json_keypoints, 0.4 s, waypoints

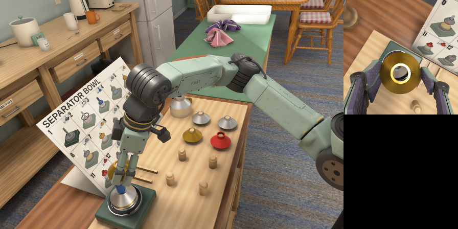R 741 219 174, 35 21 -91, 51 -86 0, 70. Base. Camera 418 532 648, 37 -70 -61, -91 -40 -9
{"arm": {"points": [698.1, 193.9, 283.1, 717.7, 257.6, 173.6, 763.5, 180.4, 173.7]}, "base": [0.0, 0.0, 0.000]}

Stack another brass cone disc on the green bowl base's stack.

{"arm": {"points": [704.5, 208.6, 282.3, 725.9, 269.5, 173.5, 768.6, 201.9, 173.5]}}
